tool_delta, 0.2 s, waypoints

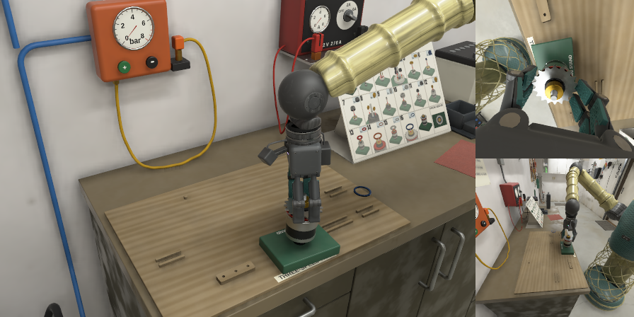R 135 524 718, 8 100 -1, 0 1 100, 72. Camera 654, 0 51 86, 100 -1 0

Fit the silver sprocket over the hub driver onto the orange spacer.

R500500501500500500490
